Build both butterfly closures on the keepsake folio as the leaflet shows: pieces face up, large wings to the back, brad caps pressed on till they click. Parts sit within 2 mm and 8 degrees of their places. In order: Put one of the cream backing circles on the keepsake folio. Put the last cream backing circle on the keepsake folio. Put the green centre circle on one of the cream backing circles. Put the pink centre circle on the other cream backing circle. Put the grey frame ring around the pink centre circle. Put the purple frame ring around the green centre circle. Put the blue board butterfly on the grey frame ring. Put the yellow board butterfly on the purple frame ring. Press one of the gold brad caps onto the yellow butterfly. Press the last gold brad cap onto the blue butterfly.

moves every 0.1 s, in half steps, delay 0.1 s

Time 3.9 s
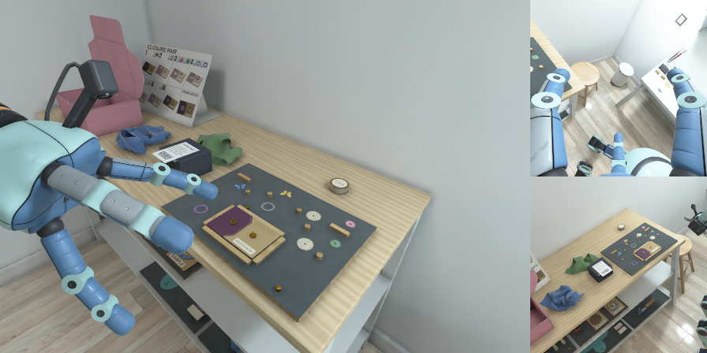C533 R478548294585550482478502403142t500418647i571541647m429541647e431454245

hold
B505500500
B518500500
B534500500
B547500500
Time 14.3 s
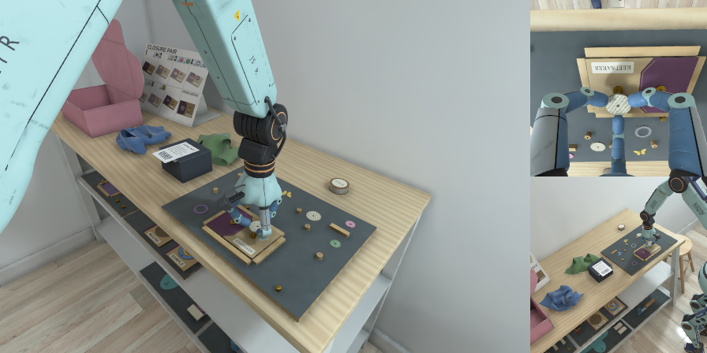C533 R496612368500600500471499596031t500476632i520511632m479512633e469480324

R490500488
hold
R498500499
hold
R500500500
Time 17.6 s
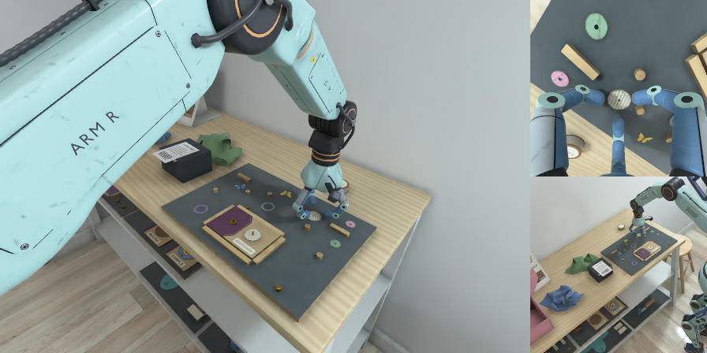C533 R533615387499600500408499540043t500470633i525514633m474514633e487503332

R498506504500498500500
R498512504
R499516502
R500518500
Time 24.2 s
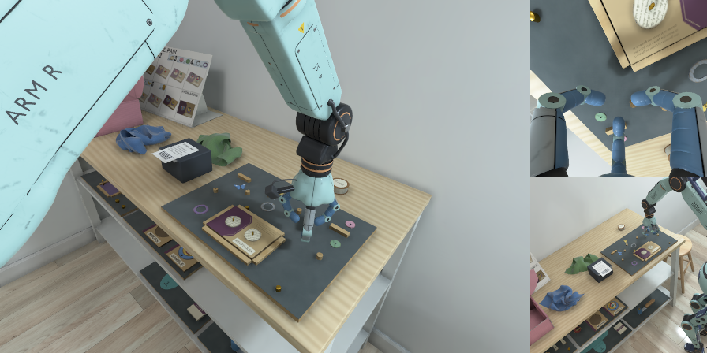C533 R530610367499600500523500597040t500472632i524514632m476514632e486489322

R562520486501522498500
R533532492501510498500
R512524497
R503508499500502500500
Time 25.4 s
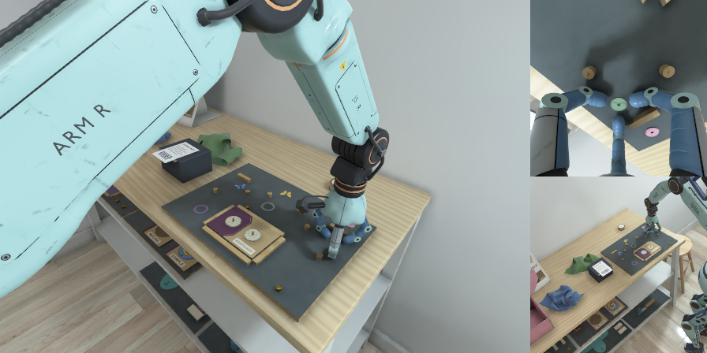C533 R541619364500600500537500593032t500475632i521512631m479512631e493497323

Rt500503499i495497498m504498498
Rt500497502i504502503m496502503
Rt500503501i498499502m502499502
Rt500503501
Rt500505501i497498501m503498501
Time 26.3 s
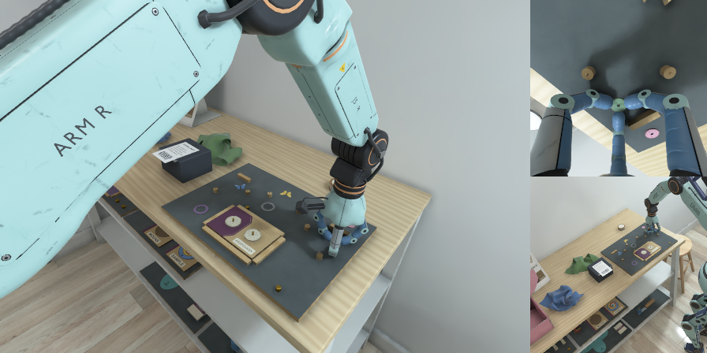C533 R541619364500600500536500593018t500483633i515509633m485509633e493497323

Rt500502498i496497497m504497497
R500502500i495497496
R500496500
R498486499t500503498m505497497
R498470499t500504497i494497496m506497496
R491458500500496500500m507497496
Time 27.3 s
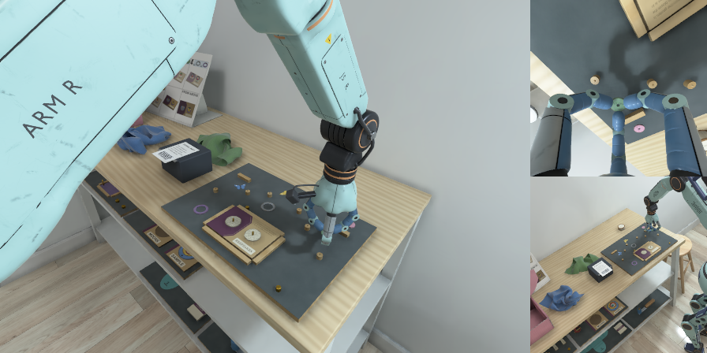C533 R533611365500600501524499597018t500482632i515508632m486508632e486489321

R403500504500458500500t500507496i490495493m510494493
R403500504499458502500t500508495i489494492
R403500504499458502500i488494492m511493492
R407500504499460502500
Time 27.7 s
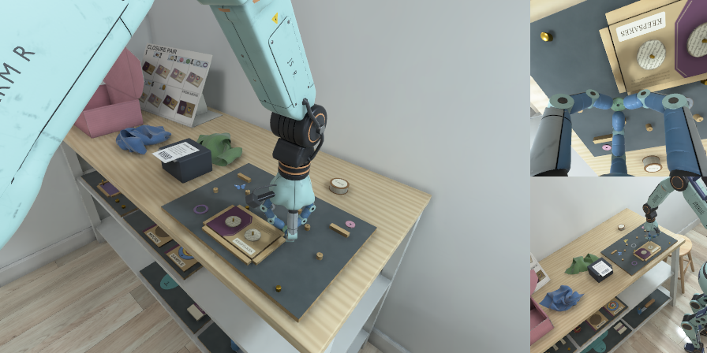C533 R509610366500600501489499599018t500482632i515508632m486508632e472480322

R428506503499470502500
R455512500499482502500
R482510500500492500500
R496504500
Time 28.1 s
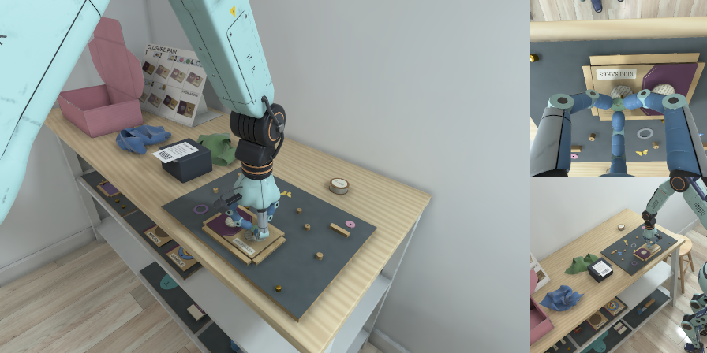C533 R495611366500600500470500595018t500482632i515508632m486508632e468479323

hold
hold
R499500502
R497502501
R497502501
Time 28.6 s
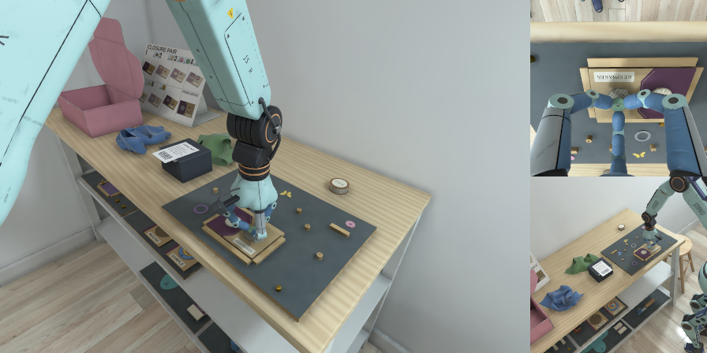C533 R495612366500600500470500595018t500482632i515508632m486508632e468479323

R499502502
R500508500
R500514500
R500516500
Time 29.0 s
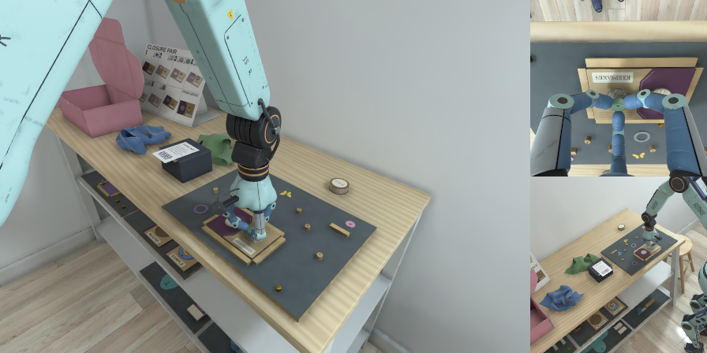C533 R494613366500600500470500595018t500482632i515508632m486508632e468479323

R500516500
hold
hold
hold
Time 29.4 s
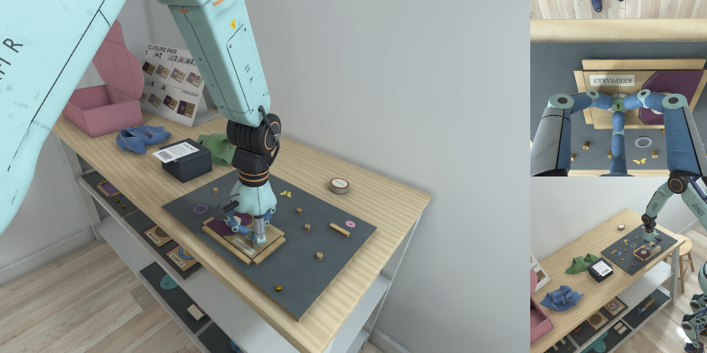C533 R495615367500600500470500595018t500482632i515508632m486508632e469481325

hold
Rt500504497i494497496m506496496
R500500500t500501500i499500500m501500500
Rt500498500i502501500m498501500
R502498501t500495500i504502500m496502500
R510484503
R524468505t500497500i504502500m496502500
R556472514i502502500
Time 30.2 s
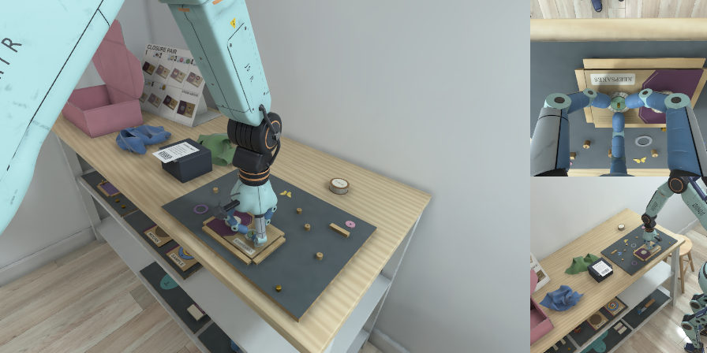C533 R495614367500600500470500595025t500478632i517509632m483510632e469480324

R586486520
R601496525
R603500526500502500500
R601502525
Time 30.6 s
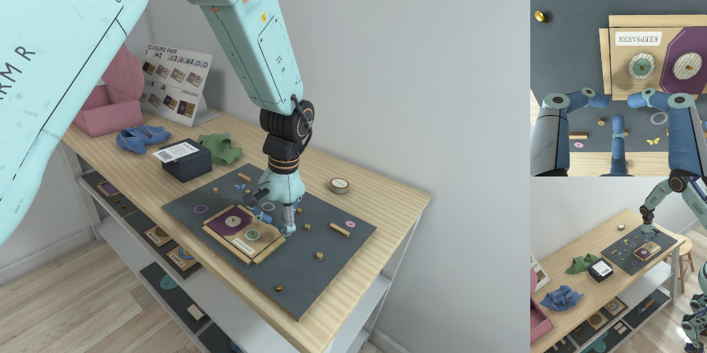C533 R512610370500600500470500595029t500478632i519511632m481511632e475483324

R601500525
R603500526
R601502525501502498500
R600504524
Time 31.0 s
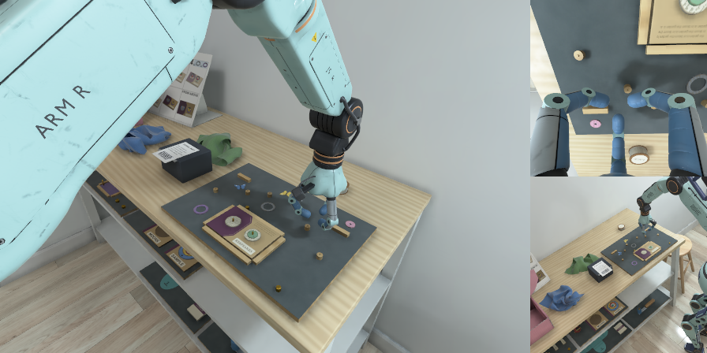C533 R537610376499600500471500596029t500478632i519511632m481511632e489498327

R594508521
R566522514
R533532509
R512522503
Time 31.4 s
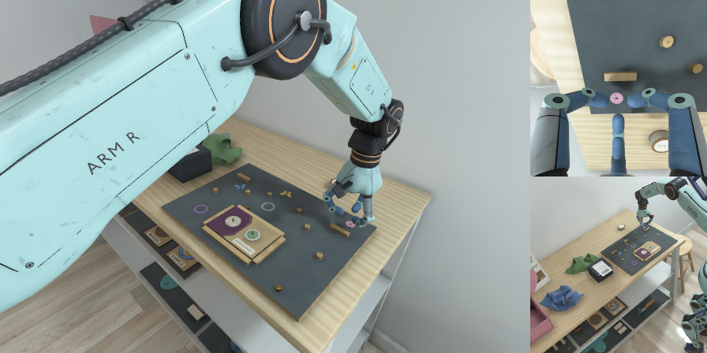C533 R553612380499600500472500596029t500478632i519511632m481511632e496509328

hold
hold
hold
R496502503
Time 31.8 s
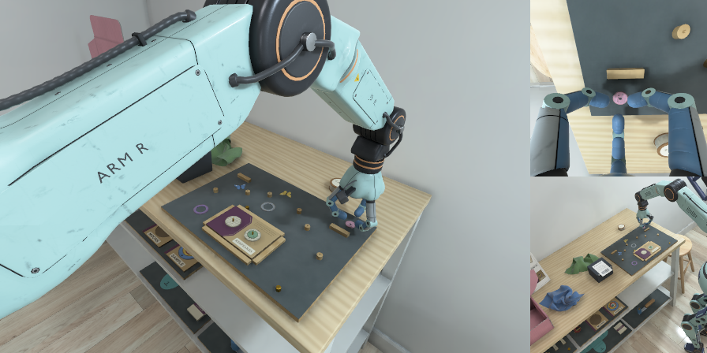C533 R554615380500600500472500596029t500478632i519511632m481511632e498511329

R496506503
R497512501
R497518501
R499518502
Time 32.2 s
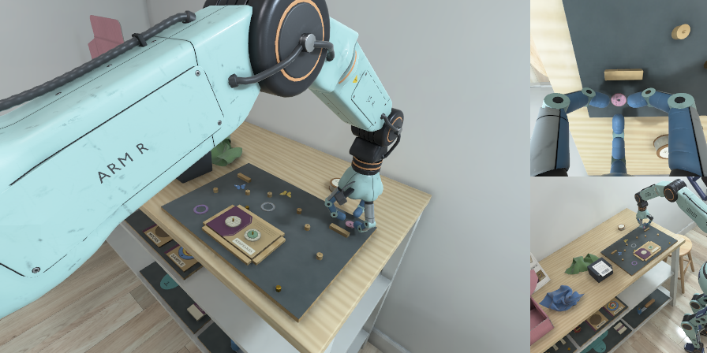C533 R554616381500600500472500596029t500478632i519511632m481511632e498512329

R500516500
R501510498
hold
hold
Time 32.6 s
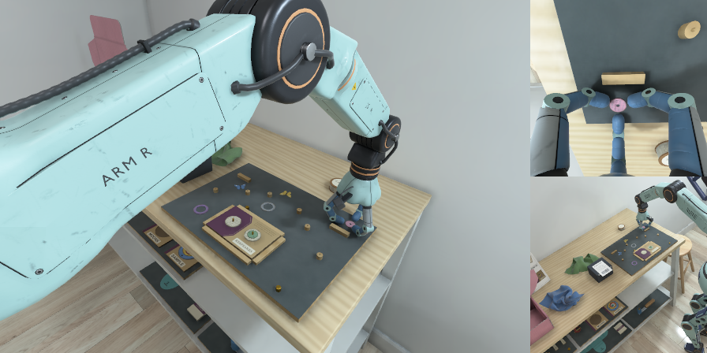C533 R554619381500600500472500596029t500478632i519511632m481511632e498513329

Rt500505501i496498501m504498501
hold
Rt500505500
Rt500504500i496497500m505497500
Rt500504500i495497500m505497500
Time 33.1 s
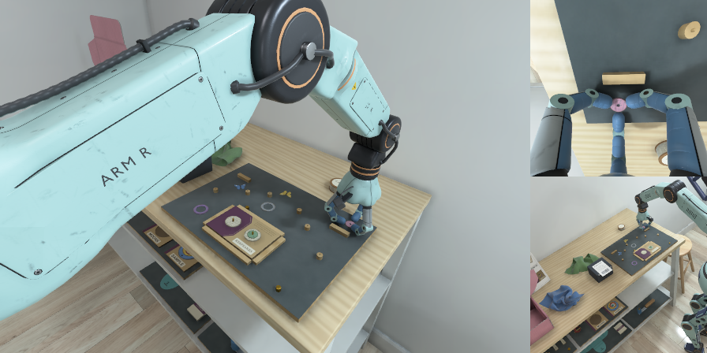C533 R554619381500600500472500596021t500483633i516510633m483509633e498513329

hold
Rt500500499i498499499m502499499
Rt500503497i495497496m505497496
R500502500
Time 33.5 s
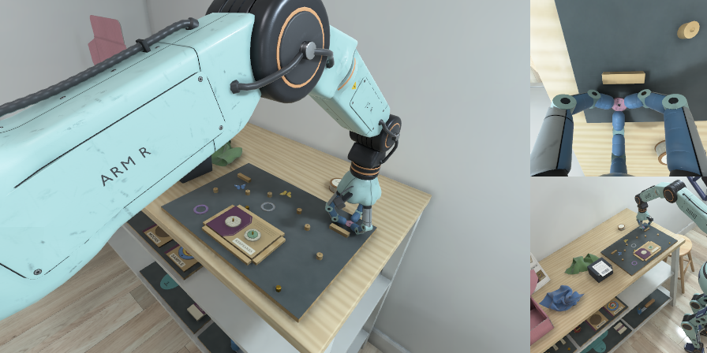C533 R554619381500600501472500596018t500484633i515509633m485508633e498513329

R500494500t500503498
R498480499i494497496m506497496
R496460498t500504497
R474456498i493496495m507496495
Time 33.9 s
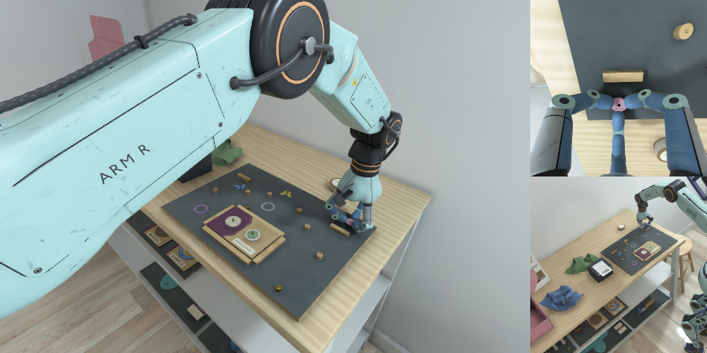C533 R553615381500600500472500596018t500484633i515509633m485508633e497510329

R437468496
R409482496t500506496i491495494m509495494
R398490495
R396496494499498502500i490495493m510495493
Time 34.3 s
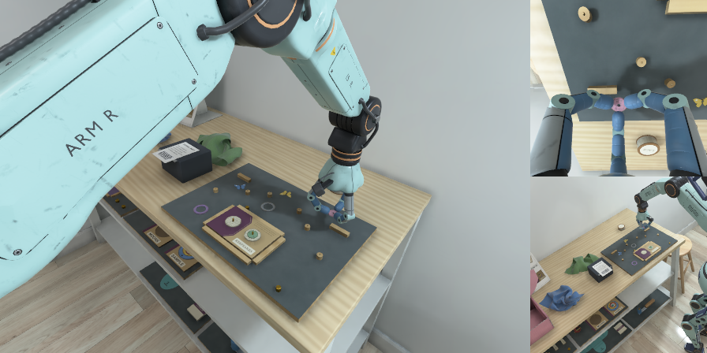C533 R536610380501600501471500596018t500483633i515508633m485508633e487497328

R397500492t500507495i489494493m511494493
R399500493
R398500495t500508495i488494492m512493492
R396500494
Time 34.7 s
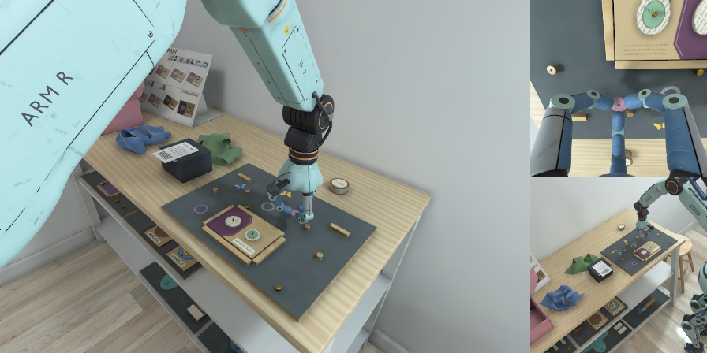C533 R517610379500600501471500596018t500483632i515508633m485508633e479490327

R399500493
R401500494
R401500494499498502500
R413504496
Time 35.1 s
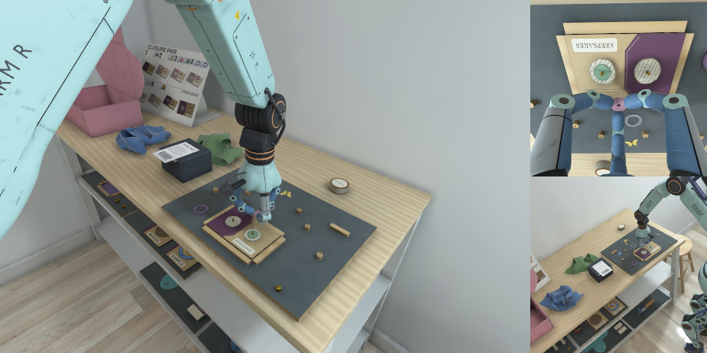C533 R495610378500600500471500596018t500484633i515508633m485508633e468483327

R439510497
R465512499
hold
hold
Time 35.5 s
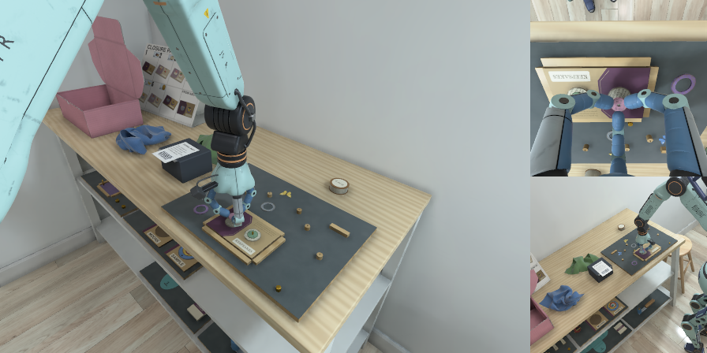C533 R483612377500600500470500595018t500484633i515508633m485508633e462481328

hold
R500502500
R500504500
R500508500
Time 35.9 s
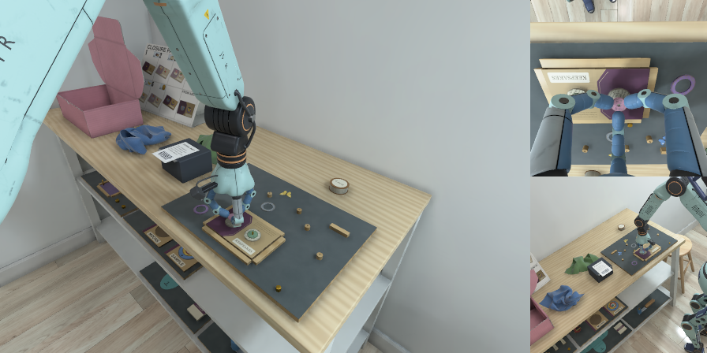C533 R483612377500600500470500595018t500484633i515508633m485508633e462481328

R500514500
R500516500
R500514500
R500508500
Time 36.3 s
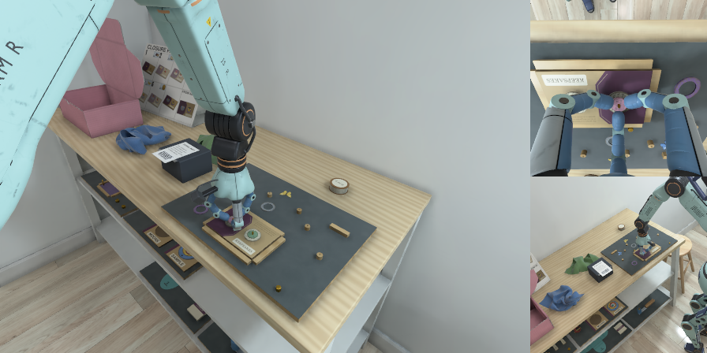C533 R483615377500600500470500595018t500484633i515508633m485508633e463482329

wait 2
Rt500504497i493497496m506496496
R500502500t500501500i499500500m501500500
Rt500498500i502501500m498501500
R502500501t500495500i504502500m496502500
R508484506t500489500i510506500m490506500
R518468518t500487501i511507500m488507500
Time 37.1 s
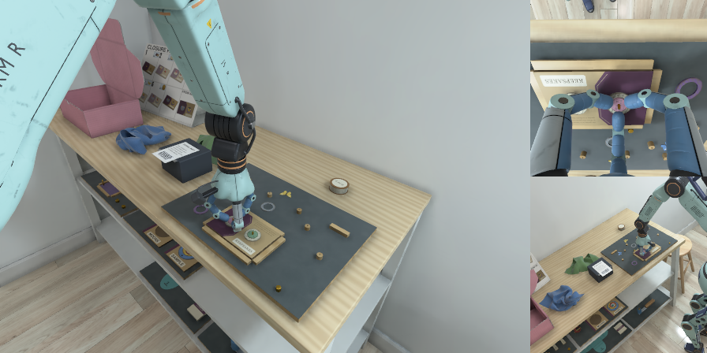C533 R483615377500600500470500595023t500480633i517509633m483509633e463482329

R542470541500502500500t500492500i507505500m492505500
R566488561i503502500
R579500572500502500500
R572508566
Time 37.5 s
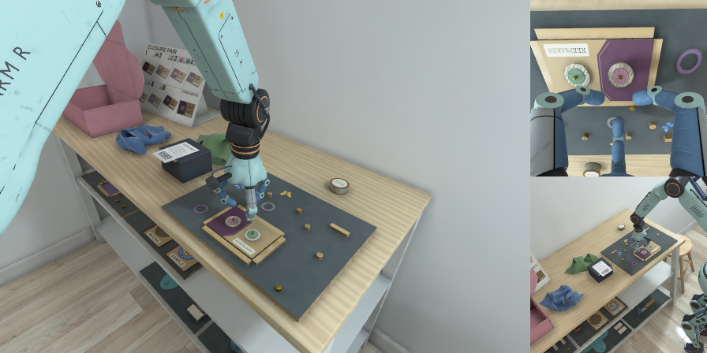C533 R494610387499600500471500596043t500470633i526515633m474515633e468488332

R551520545501502498500
R526530524
R511522510
hold
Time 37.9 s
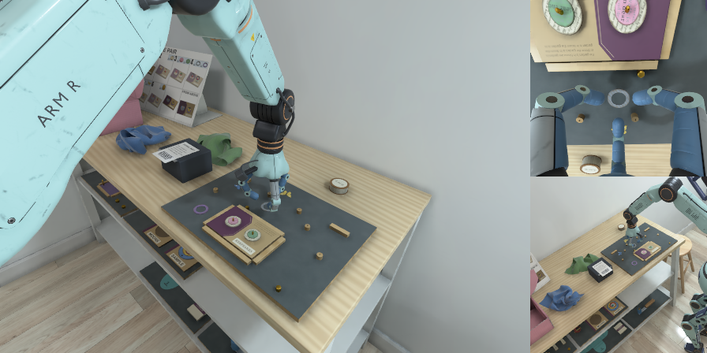C533 R503614396500600500472500596043t500470633i526515633m474515633e472496337

R500500500
hold
R500502500
R500512500
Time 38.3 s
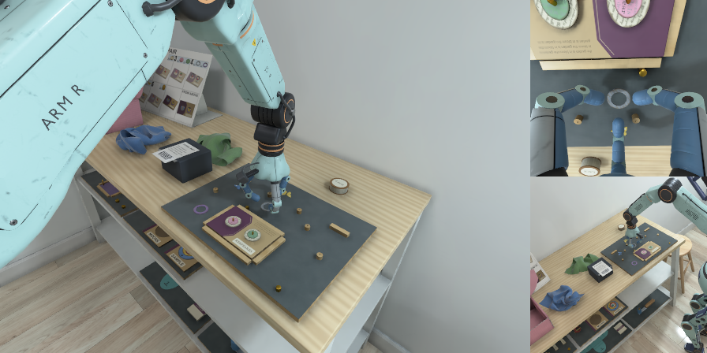C533 R503615396500600500472500596044t500470633i526515633m474515633e472496337

R500520500
R500522500
R500518500
R500510500
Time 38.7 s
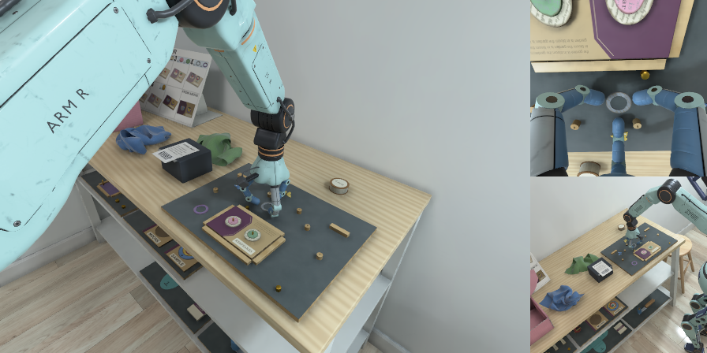C533 R503619396500600500472500596044t500470633i526515633m474515633e473499338

hold
Ri496498499m504498499
Rt500504498i492496496m508496496
Rt500507497i487493494m513493494
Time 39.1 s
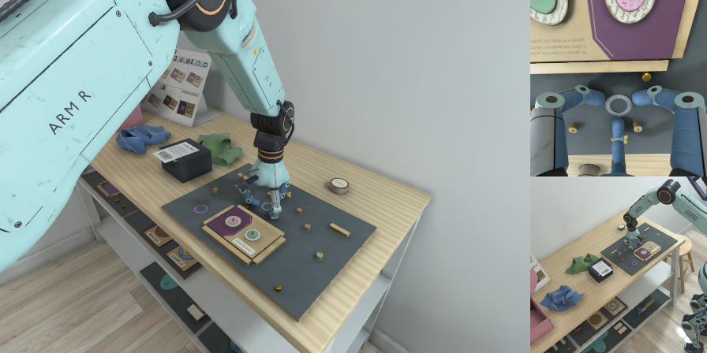C533 R504619396500600500472500596042t500470632i525514632m475514632e473499338

Rt500509496i488493494m512493494
Rt500508497
Ri491495496m509495496
hold
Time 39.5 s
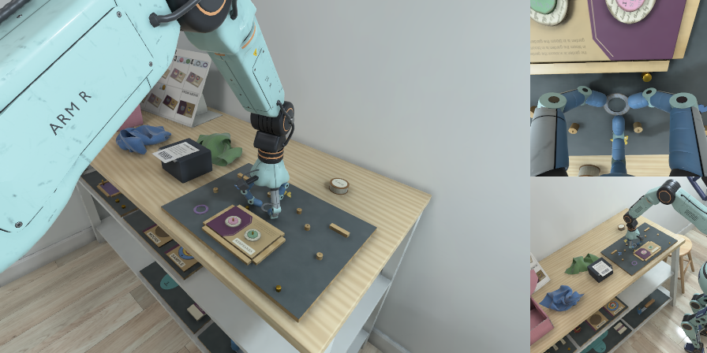C533 R504619396500600500472500596032t500473631i520511630m480511630e473499338

R499494502
R500486500i490494495
R497468496
R489454490
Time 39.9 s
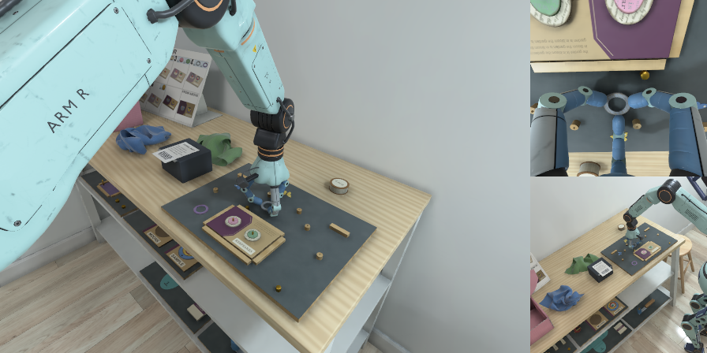C533 R503616395500600500472500596032t500474632i520511631m480512631e472496337

R461460466
R434476439500498500500
R421490428
R423500429499498502500
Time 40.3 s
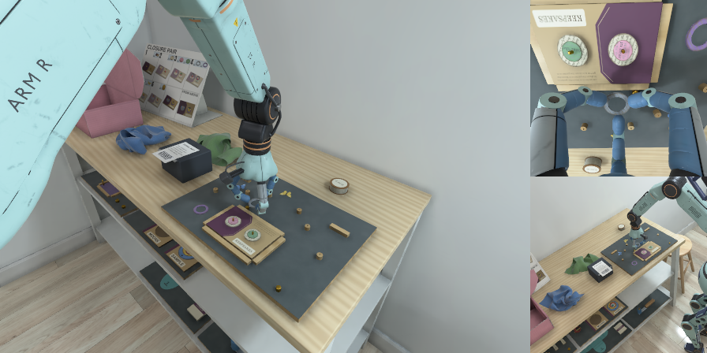C533 R491610385501600501471499596032t500474632i520511632m480512631e466484330

R444514451
R467524471
R486520487
hold
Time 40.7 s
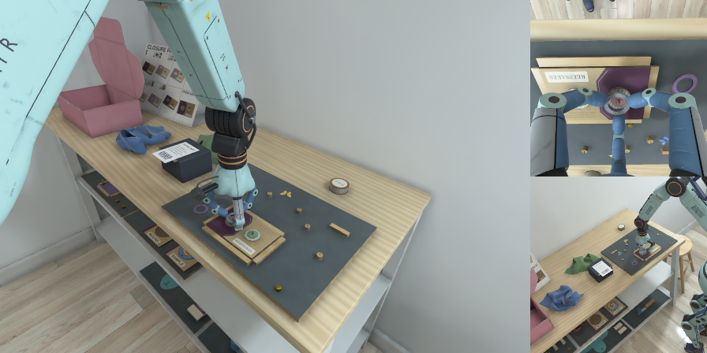C533 R483613377500600501470499595032t500474632i520511632m480512631e463481328

hold
hold
R500504504490498506500
R501506507484498514500
R503506508488500512500t500507497i490494493m509494495
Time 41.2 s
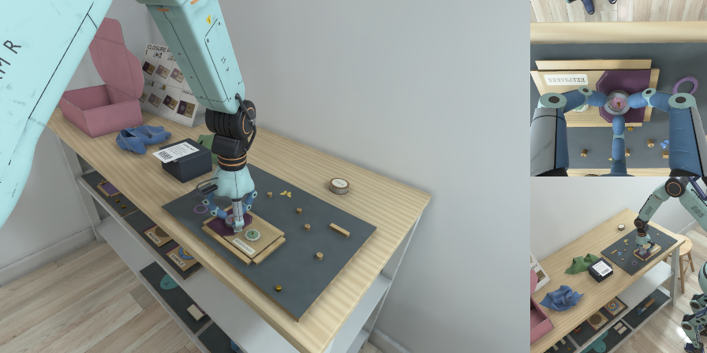C533 R483614377498600498470502595032t500474632i520511632m480512631e463483330

R501506503
R497504496501500498500
R495502496504500495500
R497504496511500492500
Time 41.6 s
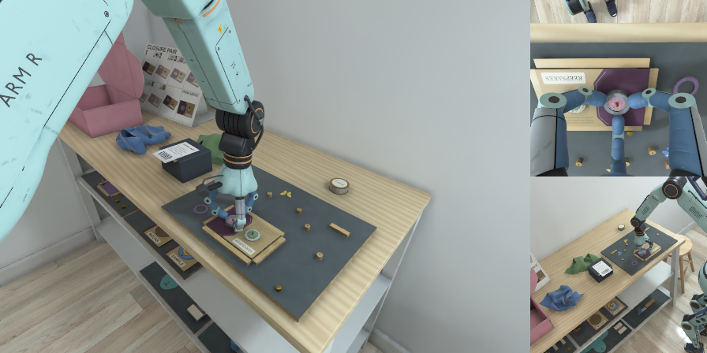C533 R483615378494600493470505595032t500473633i519511631m480511631e464485331

R498504499514500489500
R498502499511500492500
R500502500
hold
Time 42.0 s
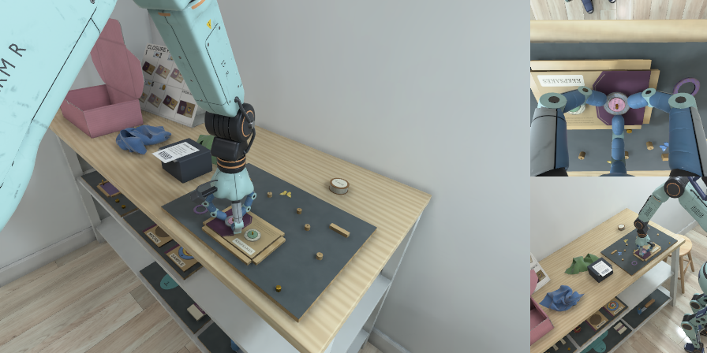C533 R482615378500600501470499595032t500473632i519511631m480511631e463483330

hold
Rt500506497i493496496m508497496
Rt500502499i497498499m503499499
Rt500499500i501500500m499500500
